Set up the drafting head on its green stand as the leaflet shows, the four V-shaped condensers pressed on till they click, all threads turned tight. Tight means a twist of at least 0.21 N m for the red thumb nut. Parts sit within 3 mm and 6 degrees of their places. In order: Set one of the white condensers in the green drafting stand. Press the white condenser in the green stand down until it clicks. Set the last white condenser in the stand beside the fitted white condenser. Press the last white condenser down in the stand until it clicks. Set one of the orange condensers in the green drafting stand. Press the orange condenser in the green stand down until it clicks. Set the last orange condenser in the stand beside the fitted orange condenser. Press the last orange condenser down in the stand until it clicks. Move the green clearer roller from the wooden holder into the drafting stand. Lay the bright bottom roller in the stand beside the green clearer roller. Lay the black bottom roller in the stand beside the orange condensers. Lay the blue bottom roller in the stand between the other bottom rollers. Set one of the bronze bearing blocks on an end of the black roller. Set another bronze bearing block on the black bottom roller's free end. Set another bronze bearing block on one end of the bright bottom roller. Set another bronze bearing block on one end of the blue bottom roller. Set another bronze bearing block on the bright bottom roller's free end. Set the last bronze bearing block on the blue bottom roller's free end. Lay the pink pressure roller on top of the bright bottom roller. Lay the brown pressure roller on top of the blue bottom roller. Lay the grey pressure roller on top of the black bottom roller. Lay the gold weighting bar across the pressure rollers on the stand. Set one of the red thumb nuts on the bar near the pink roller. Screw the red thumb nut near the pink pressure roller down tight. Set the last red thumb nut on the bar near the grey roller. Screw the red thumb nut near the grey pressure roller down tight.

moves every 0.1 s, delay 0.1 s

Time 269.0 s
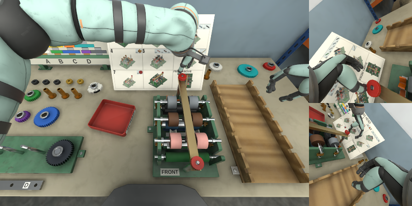C556 R585567306500600499458501591022t513522604i518556605m503556605e630569240 L528577342500600499450500414036t504483603i518434605m504434605e446521300 E500542

L503500489500495500500t512502501
L500500487500495500500t510507502
L495500488500495500500t506511502
L491500491501495500500t502513501
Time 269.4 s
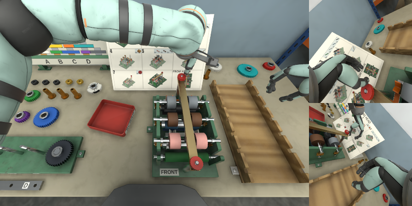C556 R584567306500600500458500591022t513522604i518556605m503556605e629569240 L529577339500600499456499410031t517477603i518434605m504434605e446519300 E500542

L489500494500496500500t498513501
L488499496500496500500t495512500
L487499500500496500500t493509500
L488499503500496500500t492505500
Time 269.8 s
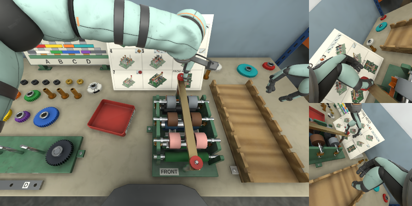C556 R584567306500600500458500591022t513522604i518556605m503556605e629569240 L526577337500600500462500407044t521490604i518434605m504434605e444517299 E500542

L490499507500495500500t491501500
L492499509500495500500t491497500
L496499509500496500500t492493500
L499499509500496500500t495490500
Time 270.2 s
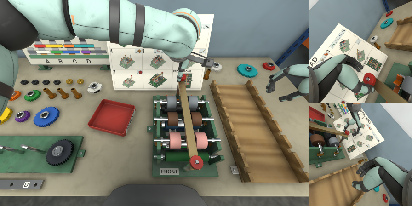C556 R584567306500600500458500591022t513522604i518556605m503556605e630569241 L523577340501600499469500405051t512498604i518434605m504434605e444517300 E500542

L503499508500495500500t498488500
L506499506500495500500t502488500
L508499502501496500500t506488500
L509499498501496500500t509490501
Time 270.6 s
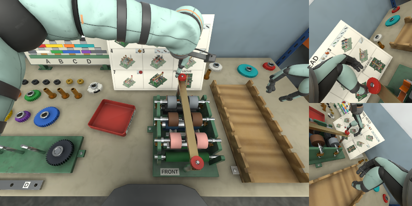C556 R585567306500600500458500591022t513522604i518556605m503556605e630569240 L524577343500600499475499403043t503489603i518434605m504434605e448518299 E500542

L508499494500495500500t511494501
L507499491500495500500t511500501
L504499489500495500500t510505501
L499500488500495500500t508510501
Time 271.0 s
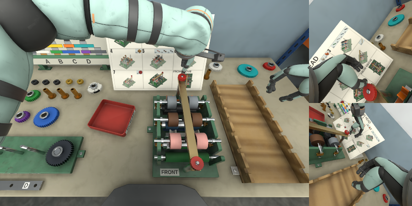C556 R584567306500600500458500591022t513522604i518556605m503556605e630569240 L527577342500600499480499402029t511476603i518434605m504434605e452517298 E500542

L495500488500496500500t504512501
L492500490500496500500t500514501
L489499492500495500500t496513501
L488499495500496500500t494511501
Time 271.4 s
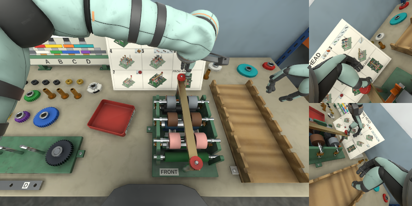C556 R584567306500600500458500591022t513522604i518556605m503556605e629569240 L526577338500600499488499401038t521485604i518434605m504434605e451514297 E500542

L491499497501498500500t493507501
Lt491503500
L498499500500500500500t491499500
Lt494497500
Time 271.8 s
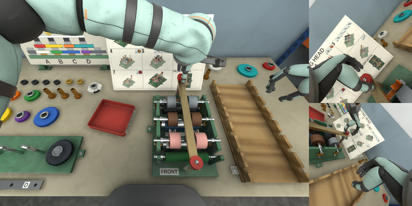C556 R584567306500600500458500591022t513522604i518556605m503556605e630569240 L523577337500600500491500400048t514495605i518434605m504434605e450513297 E500542

Lt496495500
Lt497493500
Lt498492499
Lt499492499
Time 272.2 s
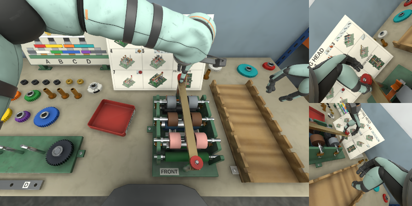C556 R584567306500600500458500591022t513522604i518556605m503556605e629569240 L524578337500600500491500400046t511493604i518434605m504434605e450513298 E500542

Lt500491499
L497498500t500490499
L494498502t500490500
L491499505t500489499
L491499508t500488499
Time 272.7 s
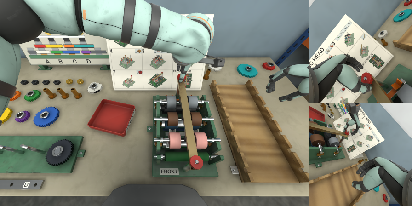C556 R584567306500600500458500591022t513522604i518556605m503556605e629569241 L522578338500600500491500400046t511493604i518434605m504434605e449513298 E500542

L494499510t501487499
L499499510t503487499
L503499509t505489500
L507498507t506492500
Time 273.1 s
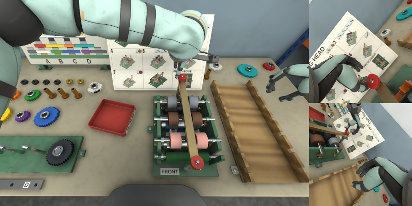C556 R584567306500600500458501591022t513522604i518556605m503556605e630569240 L521578342500600500491500400037t509483604i518434605m504434605e449515298 E500542

L509498503t506495500
L509499499t506500500
L509499496t506503501
L508499493t506507501
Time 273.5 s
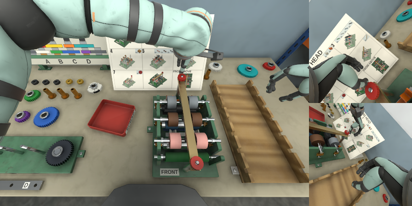C556 R584567306500600500458500591022t513522604i518556605m503556605e630569240 L525578343500600500491500400030t512476603i518434605m504434605e452516298 E500542

L506499491t505509502
L503499489t503512502
L499499488t500514501
L494500488t497514501
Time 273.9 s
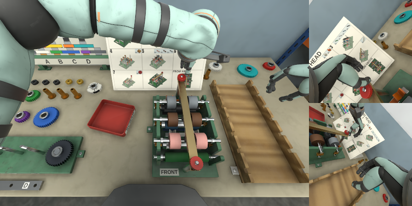C556 R584567306500600500458500591022t513522604i518556605m503556605e629569240 L527577340500600500491500400035t520481604i518434605m504434605e453515297 E500542

L491499491t495513500
L489499494t493510500
L488499498t492505499
L489499502t491501500
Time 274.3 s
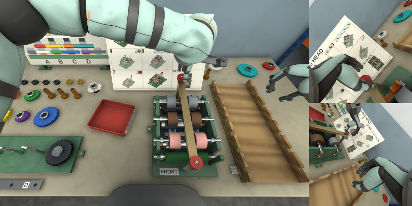C556 R584567306500600500458500591022t513522604i518556605m503556605e629569240 L523578338500600500491500400048t517495604i518434605m504434605e450513298 E500542

L490499504t492498500
L492499507t494494500
L496499508t498493500
L500499509t500492500
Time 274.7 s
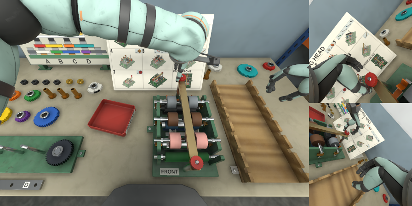C556 R584567306500600500458500591022t513522604i518556605m503556605e630569240 L521578341500600500491500400047t508493604i518434605m504434605e448514298 E500542

L501499508t502493500e506503501
L494498507t504492500
L488498502t506492500
L488499490t505496500
